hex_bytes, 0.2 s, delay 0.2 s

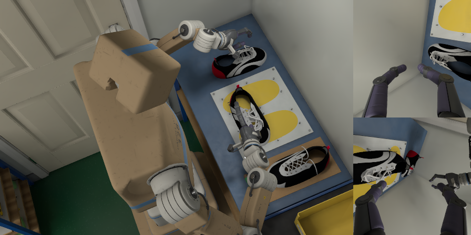R 69 1472 663, -9 41 91, -40 -85 34, 114, tips 0 -65 146, 0 65 146. L 92 1413 962, 64 65 41, -58 76 -31, 24, tips 0 20 146, 0 -20 146. Base. Camera 1660, -11 90 41, 99 12 0

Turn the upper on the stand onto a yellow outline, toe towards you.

7A97E88C483E93845A193800800800800800800800800800800800800CF0800800800800800800800800800
